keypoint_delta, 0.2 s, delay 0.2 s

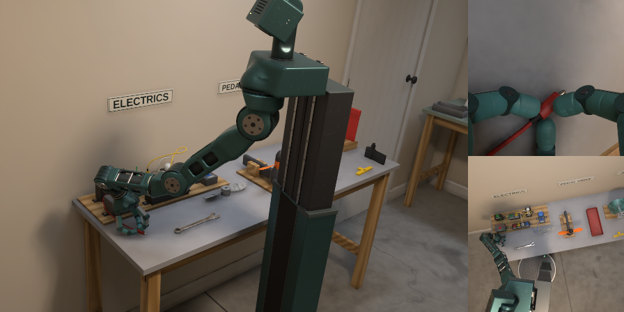R -248 967 1441, 49 84 -24, 0 -28 -96, 15, tips 0 -15 136, 14 8 137, -14 8 136. Base. Camera 1773, 4 41 91, 100 -9 0

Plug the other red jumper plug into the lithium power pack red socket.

R500502500501495487501503515t500503498i495497497m505497497
